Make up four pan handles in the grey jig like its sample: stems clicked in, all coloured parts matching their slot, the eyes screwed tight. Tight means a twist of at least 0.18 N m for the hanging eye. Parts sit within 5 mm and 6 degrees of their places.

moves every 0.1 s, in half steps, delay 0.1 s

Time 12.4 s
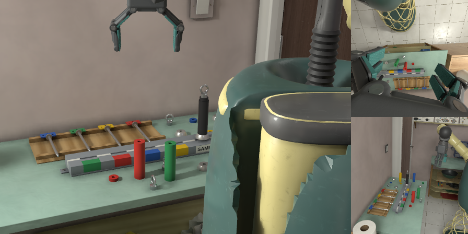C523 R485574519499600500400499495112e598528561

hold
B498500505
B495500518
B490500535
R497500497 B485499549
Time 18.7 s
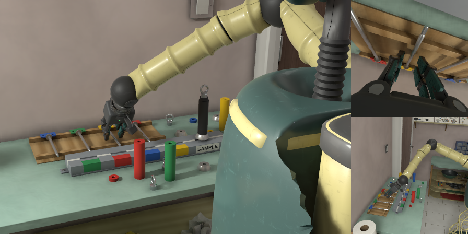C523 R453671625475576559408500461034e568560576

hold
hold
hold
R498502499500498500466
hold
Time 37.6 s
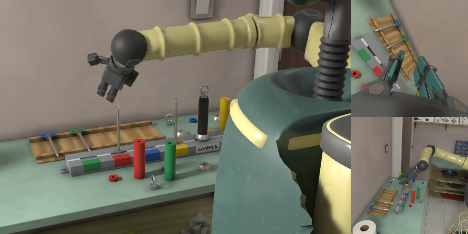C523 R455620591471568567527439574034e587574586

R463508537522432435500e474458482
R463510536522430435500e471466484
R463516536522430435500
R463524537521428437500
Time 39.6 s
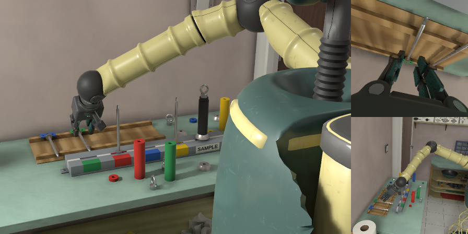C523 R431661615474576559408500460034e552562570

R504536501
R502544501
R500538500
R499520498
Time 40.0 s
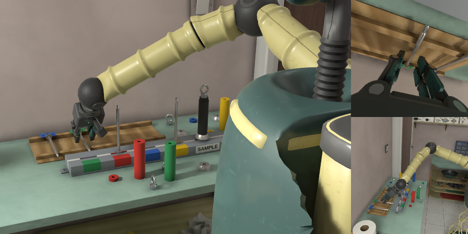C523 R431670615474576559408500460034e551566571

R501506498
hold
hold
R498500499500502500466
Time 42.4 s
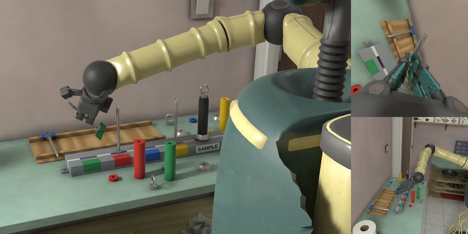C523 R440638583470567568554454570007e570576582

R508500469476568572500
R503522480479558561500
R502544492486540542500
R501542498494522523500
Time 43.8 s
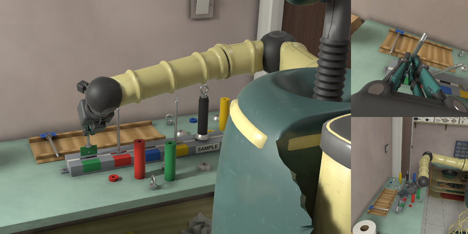C523 R442645578470564570592500540007e570593585

R500510500
R500520500
R500530500
R501536498
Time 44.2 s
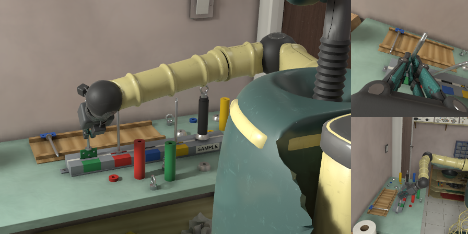C523 R442650578470564570592500540007e569595585

R500538500
R500534500
R502520499
hold
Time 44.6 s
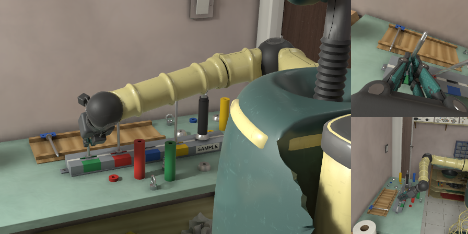C523 R442653578469563571592501540007e569598585

R502506501
R502496501
R502494501
hold
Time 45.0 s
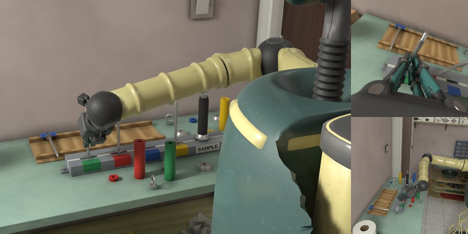C523 R442653578469564570592500540007e569598585

hold
R502494501500502500527
hold
hold
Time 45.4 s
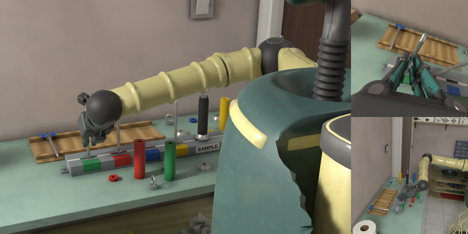C523 R442653578470564570592500539032e569597585

hold
R501490488
R510472472
R514444462
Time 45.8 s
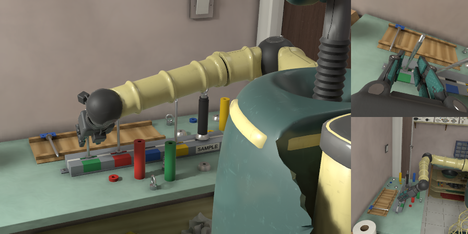C523 R443650575470564570592500539034e569596585

R515418469e505460497
R509402482e505452495
R502394494e506442493
R496392501502494494500e507438491
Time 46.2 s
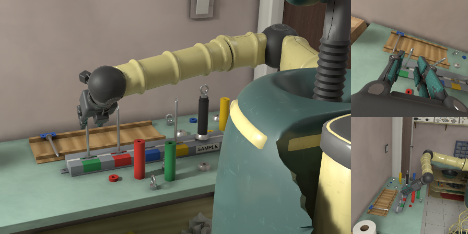C523 R445630571470564570592500539034e570585584

R493392509506486485500
R485410519511472468500
R472440527518454449500
R461472535521440437500
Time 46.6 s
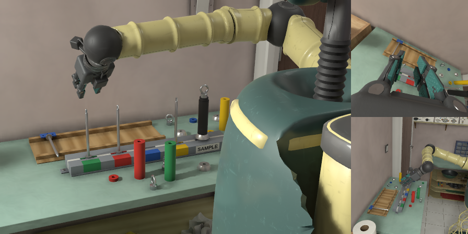C523 R441611575470566569578475557034e570569580

R461506537523434432500e482462481
R463530537525434432500
R463548537524432434500
R461558535522432434500
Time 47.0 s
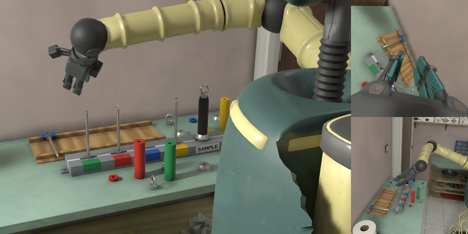C523 R432618584471569566511433574034e565562576

R461566535522432434500e464484480
R461570537522430435500
R461570537522428435500
R463574536522428435500
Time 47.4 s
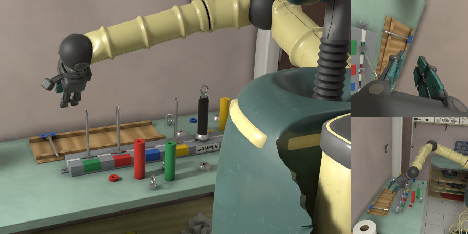C523 R424630591473572564450433554034e556561572

R463574536521428437500
R461572535521430439500
R464572534520430441500
R464574532520430441500
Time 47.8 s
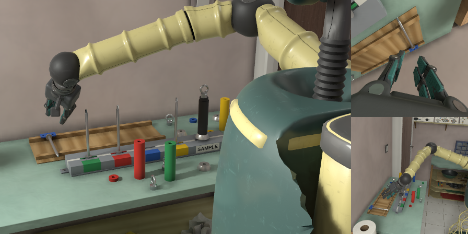C523 R415648601474575561405468499034e546566568

R466576532519432445500
R472568526516444457500
R481556518511460468500
R490532508507478483500
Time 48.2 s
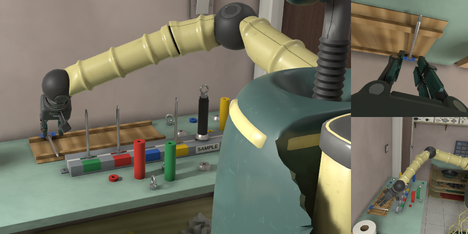C523 R410660606475576559407497463034e537573566

R496512501
R501502498
hold
hold
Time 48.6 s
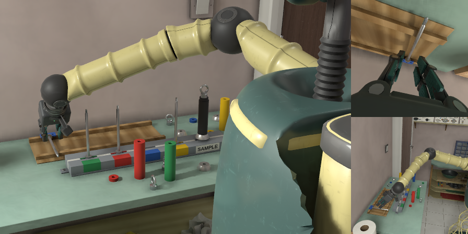C523 R409662606474576559408500460034e537574565

hold
R502520501
R502538501e498528506
R500542500
R500534500
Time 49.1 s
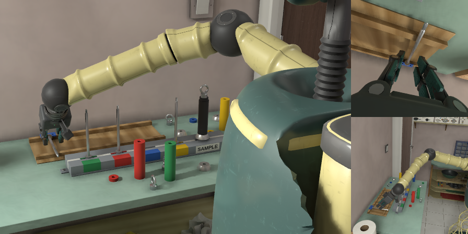C523 R409667606474576559408500460034e536579566

R501520498
hold
hold
R499500502500500500466
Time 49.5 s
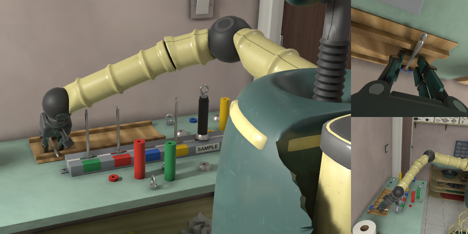C523 R409671606474576559408499460034e536580566

hold
hold
hold
hold
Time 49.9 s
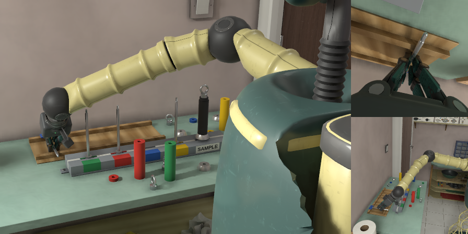C523 R409671606474576559408499460007e536580566

hold
R500494500
R500470500499504502500
R502442501496510507500
R504416499492528523500
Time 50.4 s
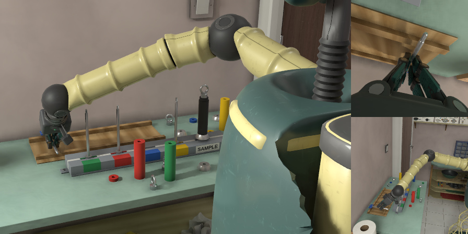C523 R409664606474576559407497464007e537577566

R508404502487546538500
R521406508484562552500
R541418516479570561500
R564440524479572563500e577480538
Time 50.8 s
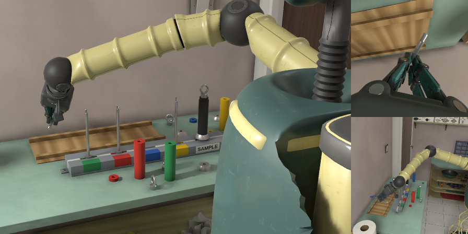C523 R416643608473574562412455515007e546568569

R582458533479572561500e589494545
R590476533480568559500e597500545
R595486530480564557500
R600492521480562557500
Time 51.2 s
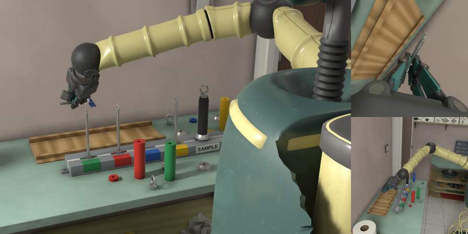C523 R436638614472571564459430559007e567567578

R603492510480562559500
R604492493479564561500e608528536
R601492480477564560500
R594494466477562560500
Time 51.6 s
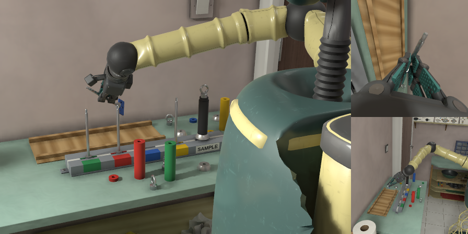C523 R459635612470568567524438575007e591572586

R589494454480560559500
R586496445480558557500
R582500442480558559500e573554514
R573516447477558560500e561570513
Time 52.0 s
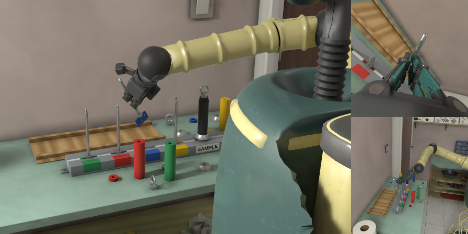C523 R477634600469566569576473559007e609581589

R557534458478556558500e547576511
R532548476485540539500e523566508
R509552490492520521500e505550505
R499534498498508508500e499528504
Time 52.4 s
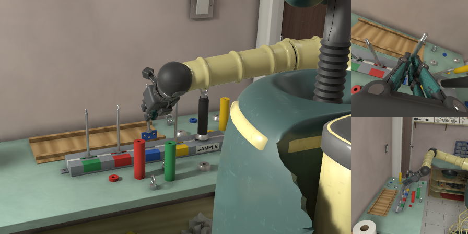C523 R483644596470565570592500540007e616595590

hold
R501500498500500500500
R501500498
R499500498
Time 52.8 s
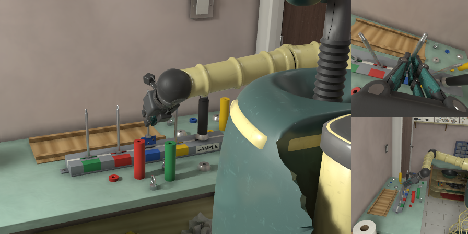C523 R483644596470564570592500539007e616596591

hold
R497500497
hold
hold
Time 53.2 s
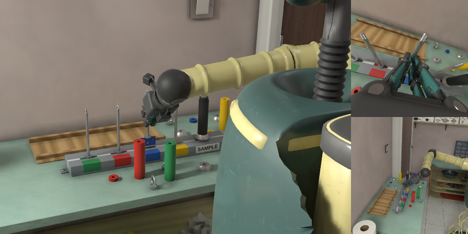C523 R483645595470564570592500539007e615596591

hold
R500506500
R501514502
R501520502
R500522500
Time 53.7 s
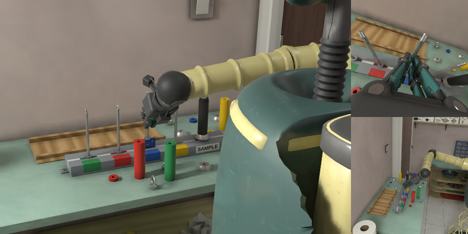C523 R483647596470564570592500539007e615598591

R500526500
R500528500
R500528500
R501526498
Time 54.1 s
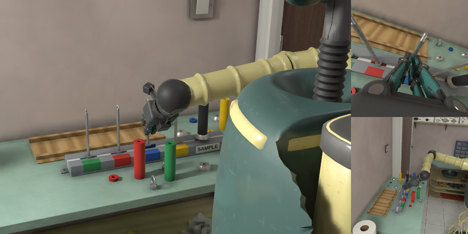C523 R483653596469564571592500539007e615600591

R501522498
R500518500
R500506500
R498496499
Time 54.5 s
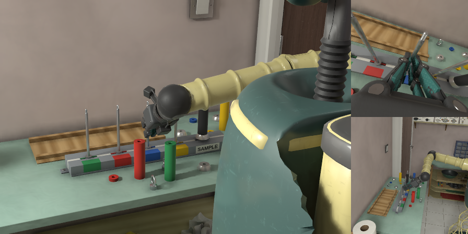C523 R483653596469563571592500539007e615601591

R498494499
hold
hold
R498494499500500500540
R498494499500500500540
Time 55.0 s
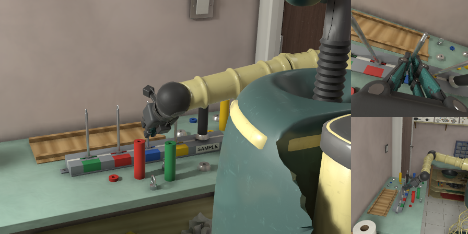C523 R483653596470565570592500539007e615600591

R498494499502500501540
R498494499502500501540
R498494499502500501540
R498494499502500501540
R499496498500500500540
R502502501500500500534
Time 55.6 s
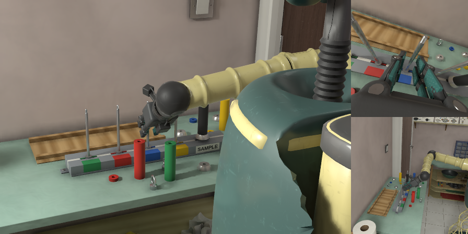C523 R483652596470564570592500539047e614600591

R502502501
hold
R505490491
R513476475
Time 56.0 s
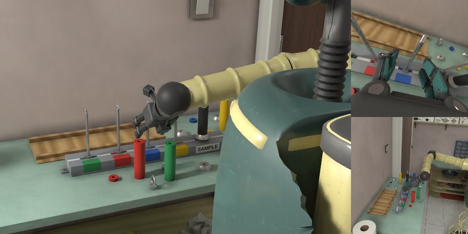C523 R484651594470564571592500539062e615599591

R534472468496502499500
R562480471492506500500e551498497
R583496485488510499500
R594512499487514496500
